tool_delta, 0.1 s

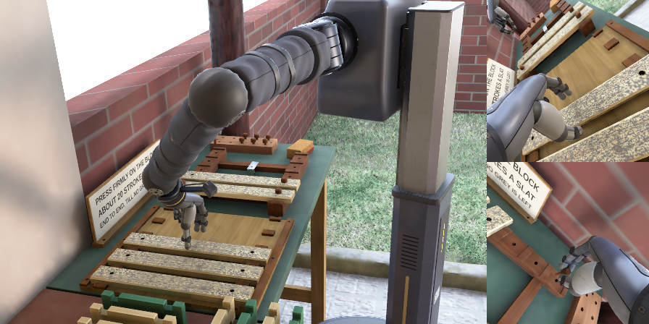R -123 583 1627, 0 100 0, -99 0 12, 8, tips 16 34 124, 24 56 125, 7 60 125, -10 41 58, -21 40 52. L -151 646 1092, 0 100 0, -29 0 -96, 61, tips 15 -9 125, 24 -84 125, 6 -85 125, -10 -41 65, -22 -39 60. Base. Camera 691, -2 39 92, 100 5 0

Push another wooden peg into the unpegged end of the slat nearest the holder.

R553512500500500488492t501515495i498493497m499490496r500501499l500500500 L500500500500500500501t500500500i500500500m500500500r500500499l501500499
